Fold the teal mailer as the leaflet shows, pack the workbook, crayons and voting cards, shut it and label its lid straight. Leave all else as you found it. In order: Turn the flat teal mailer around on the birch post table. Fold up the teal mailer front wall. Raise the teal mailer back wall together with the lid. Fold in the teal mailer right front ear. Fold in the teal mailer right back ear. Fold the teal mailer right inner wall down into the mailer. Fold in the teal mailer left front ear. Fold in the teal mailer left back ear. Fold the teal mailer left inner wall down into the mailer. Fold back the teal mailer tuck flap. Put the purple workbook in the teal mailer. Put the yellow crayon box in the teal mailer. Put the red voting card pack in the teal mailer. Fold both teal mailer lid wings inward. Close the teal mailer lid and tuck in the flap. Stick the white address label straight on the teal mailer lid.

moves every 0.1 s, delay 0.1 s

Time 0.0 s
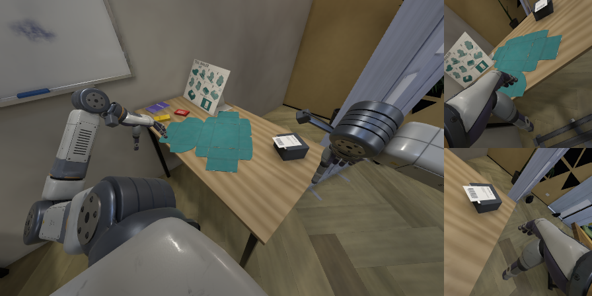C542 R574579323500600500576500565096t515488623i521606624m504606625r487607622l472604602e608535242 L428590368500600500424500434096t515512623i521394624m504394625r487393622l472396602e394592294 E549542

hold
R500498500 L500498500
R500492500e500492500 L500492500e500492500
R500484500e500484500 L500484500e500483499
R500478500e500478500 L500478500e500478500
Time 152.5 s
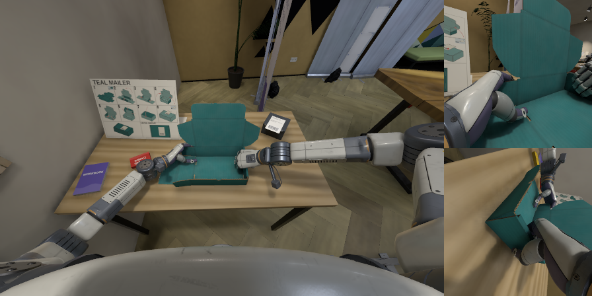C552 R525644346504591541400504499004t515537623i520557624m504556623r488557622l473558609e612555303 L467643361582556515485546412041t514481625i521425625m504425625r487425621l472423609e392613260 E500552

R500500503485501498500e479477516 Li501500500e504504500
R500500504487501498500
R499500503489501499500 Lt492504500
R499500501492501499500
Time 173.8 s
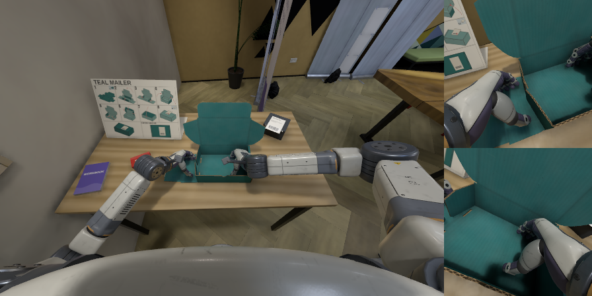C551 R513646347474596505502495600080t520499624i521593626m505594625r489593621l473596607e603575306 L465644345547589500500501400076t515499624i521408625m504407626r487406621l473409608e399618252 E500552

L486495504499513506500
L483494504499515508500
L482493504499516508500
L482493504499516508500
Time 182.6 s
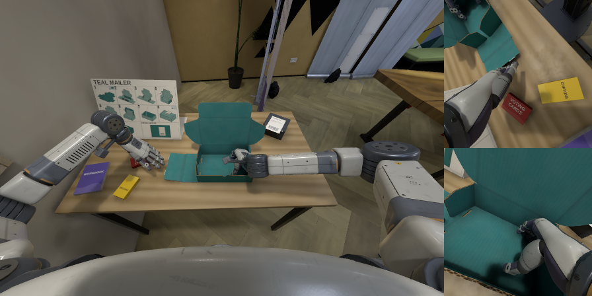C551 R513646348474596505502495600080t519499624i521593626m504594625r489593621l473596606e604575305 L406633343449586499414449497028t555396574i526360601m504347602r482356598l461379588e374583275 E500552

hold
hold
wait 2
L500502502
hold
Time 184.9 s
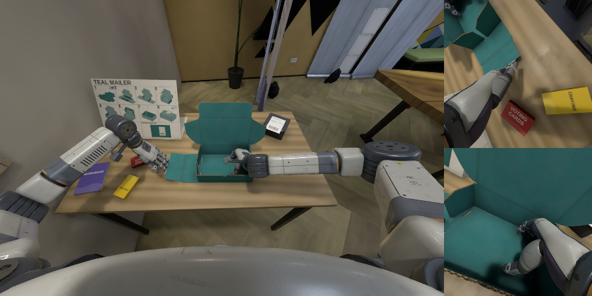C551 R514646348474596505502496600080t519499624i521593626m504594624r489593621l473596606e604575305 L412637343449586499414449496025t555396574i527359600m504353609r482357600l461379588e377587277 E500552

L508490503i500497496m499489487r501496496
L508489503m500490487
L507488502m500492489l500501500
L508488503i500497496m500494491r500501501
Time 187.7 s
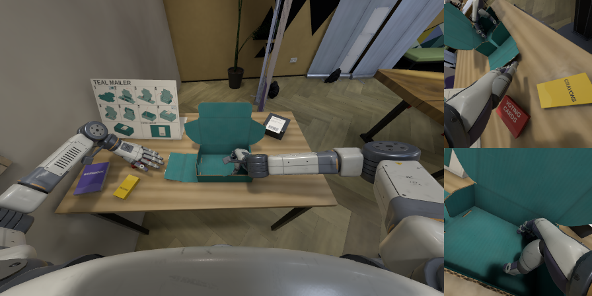C551 R514646348474596505502496600080t519499624i521593626m504594625r489593621l473596606e604575305 L404645344492600500400492500028t555396574i526360601m504346601r482355597l461379588e374589269 E500552

L507530503500500485500
L515522503500500488500
L524514502499500492500
L528506502
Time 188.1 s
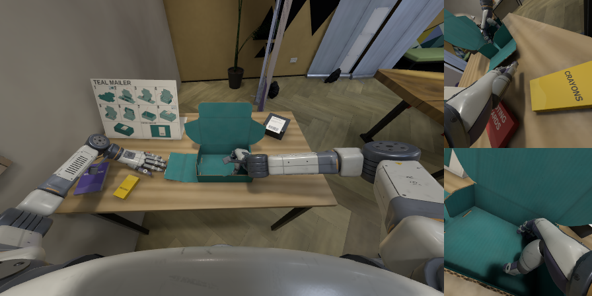C551 R514646348474596505502496600080t519499624i521593626m504594625r489593621l473596606e604575305 L408655344511599501401511500028t555396574i526360601m504346601r482355597l461379588e379595270 E500552

L528503503500501499500e503504500
L526502503500500499500
L526500502500500498500
L524494502500500495500
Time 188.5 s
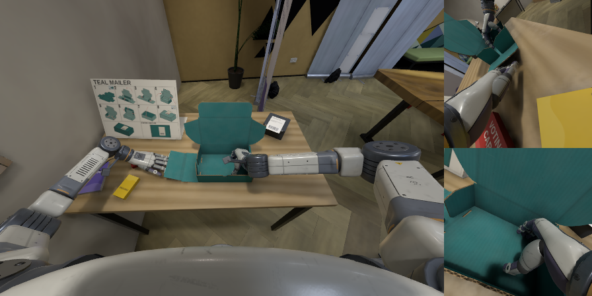C551 R514646348474596505502496600080t519499624i521593626m504594625r489593621l473596606e604575305 L419656344514599500401514500028t555396574i526360601m504347602r482355597l461379588e381597270 E500552

L521488502499500492500
L518484503499500491500
L518483503500500491500
L520484503500500491500m500498498
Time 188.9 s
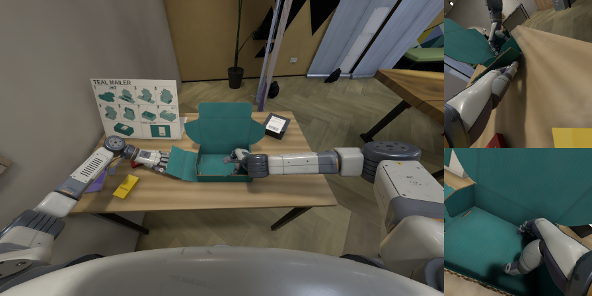C551 R514646348474596505502496600080t519499624i521593626m504594625r489593621l473596606e604575305 L429650344525597500403525500027t555396574i526360601m504349604r482355597l461379588e382599270 E500552

L522486503500500493500
L523487502m500496496
L523487502m500496495
L523487503499500501500m501496495
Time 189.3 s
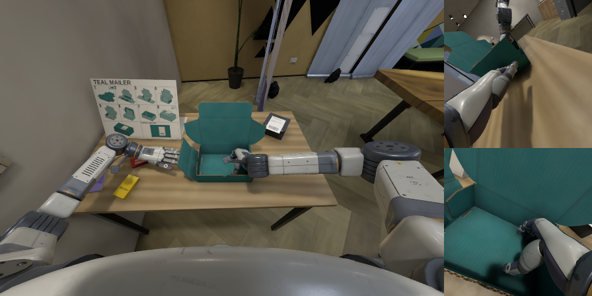C551 R514646348474596505502496600080t519499624i521593626m504594625r489593621l473596606e604575305 L439644344533595501405533501027t555396574i526360601m504349605r482355597l461379588e383601270 E500552

L523489503499500502500m501496495
L520493502
L515497502
L509499503
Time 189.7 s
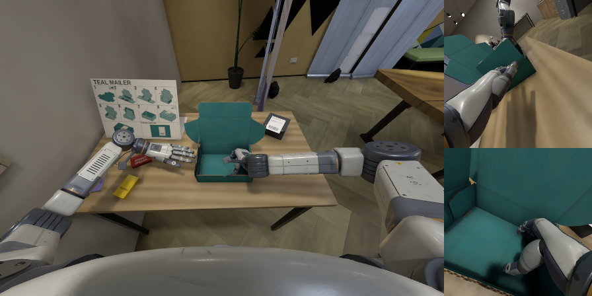C551 R514646348474596505502496600080t519499624i521593626m504594625r489593621l473596606e604575305 L446639344531595500405531500028t555396574i526360601m505346601r482355597l461379588e384601271 E500552

Lm500499499
hold
Lm499500500
Lm499502502l499497497
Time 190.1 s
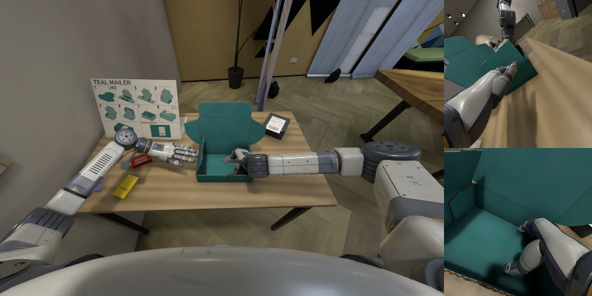C551 R514646348474596505502496600080t519499624i521593626m504594625r489593621l473596606e604575305 L449639344531595500405531500029t555396574i526360601m505345600r482355597l461379588e385601272 E500552

Lt514509503
Lt530537517i498500500m499507506r501502502l500498497
Lt523571533i496507504m499513507r503507505l503499499
Lt488596538i495510506m500520507r504508505l507499499
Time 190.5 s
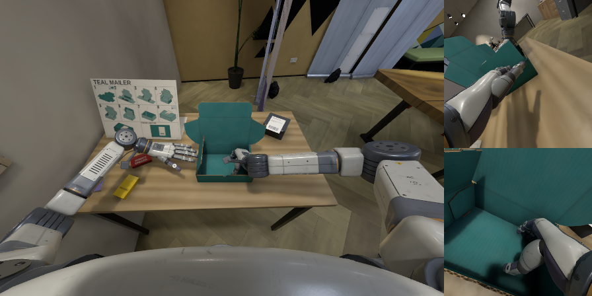C551 R514646348474596505502496600080t519499624i521593626m504594625r489593621l473596606e604575305 L449638344531595500405531500058t582429591i524362603m504353606r483358600l461376584e385601272 E500552

Lt443601520i497508504m500517502r504508503l508499499
Lt440571501i499504501l506499499
Lt459536492m500505499r501504501
Lt481516491m500502500r501504501
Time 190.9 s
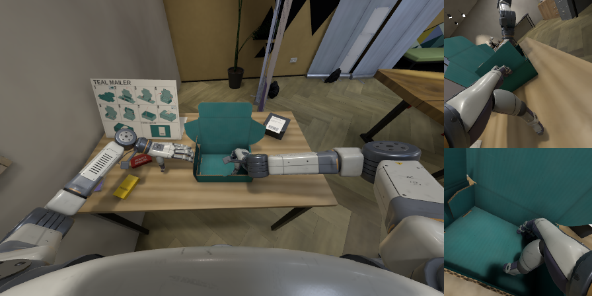C551 R514646348474596505502496600080t519499624i521593626m504594625r489593621l473596606e604575305 L449639344531595500405531500096t528527613i521370607m504369608r487366603l468375583e385601272 E500552

Lt492507494r501504501
Lt497504495m500499500r501503501
Lt498498501i500503503m500503503r500504504l501502503
L503499504500500498500t499490508i500511510m500511510r500511510l503509511
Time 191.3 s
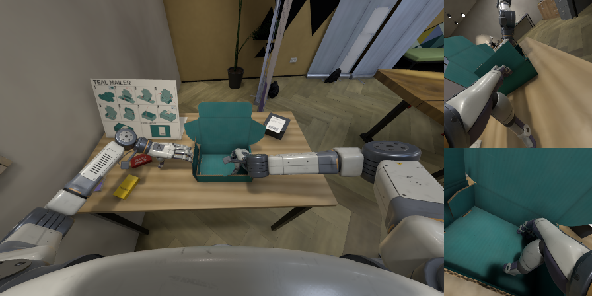C551 R514646348474596505502496600080t519499624i521593626m504594625r489593621l473596606e604575305 L449639344531595500405531500096t516536607i521371607m504370608r488371605l469375583e385601272 E500552

L506495506500501496500t499488509
L507494506500501496500t500490507i499513509m500512509r500512509l502510509
L508495505500500497500t500493504i499514509m500512508r500512508l500510508
L508496503499500497500t500496503i500513508m500512507r500512507l500510508
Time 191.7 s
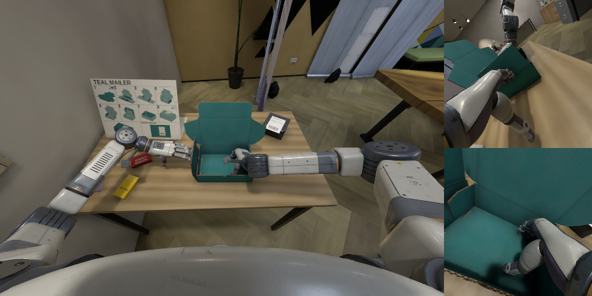C551 R514646348474596505502496600080t519499624i521593626m504594625r489593621l473596606e604575305 L451636345536593500407536501096t515524616i521384618m504384620r488384616l472386595e386602273 E500552

L508497502499500497500t500496502i500513505m500512504r500512504l500511508
L508498503500500497500t500496502i500514503m500512502r500513502l500509506
L509499503500500497500t500493504m500512501r500513500l500509505
L509499503499500497500t500492504i500514501m500512500r500512500l501509504
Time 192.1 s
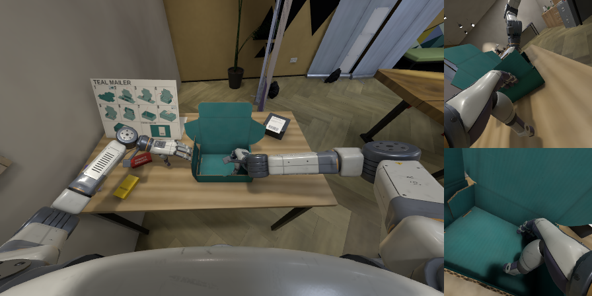C551 R514646348474596505502496600080t519499624i521593626m504594625r489593621l473596606e604575305 L454633345541591500409541501096t515517620i521401625m504403625r488402622l472400605e388603273 E500552

L509500503499500497500t500489504i500514500m500512500r500512500l501510504
L508500503500500497500t500488503i500512500m500512500r500512500l500509503
L508499502500500496500i500505500m500505500r500505500l500509502e501501500
L509500502499500496500t500487500i500505500m499505500r500505500
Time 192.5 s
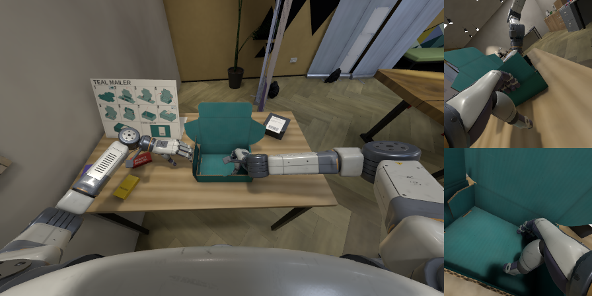C551 R514646348474596505502496600080t519499624i521593626m504594625r489593621l473596606e604575305 L457632345546589500411546501075t515506624i521415625m504416625r488416622l472411609e389604273 E500552

L509500503499500495500t500489500i500504500l500504500
L509501503500500495500t500490500m500502500
L509502503500500494500t500494500i500501500
L509502503499500494500t500495500i500504500m500501500
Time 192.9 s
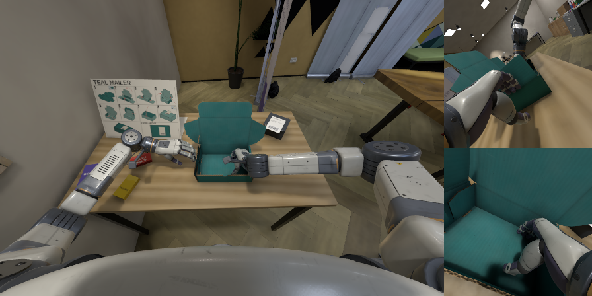C551 R514646348474596505502496600080t519499624i521593626m504594625r489593621l473596606e604575305 L462632345553585500415553501057t515492625i521419625m504421625r488419622l472417609e391607273 E500552

L509502503499500493500t501485499i500510499m500504499
L509502503500500494500t502474496i500515498m500506499
L510502502500500495500t500500499i500496500m500497500
L509501502t499509501m500494501
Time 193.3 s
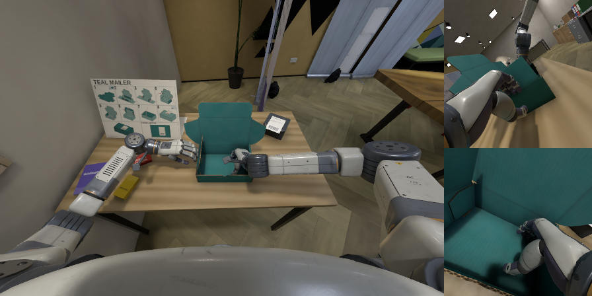C551 R514646348474596505502496600080t519499624i521593626m504594625r489593621l473596606e604575305 L465632345561579500421561501031t516474623i521430624m504426624r488421621l472417609e394609272 E500552

L510500503m500491501r499498500
L512499503i500491501m500491502r499498500
L514499503t500501500i500489501m500490502r499498500
L514500502i500486502m499489503
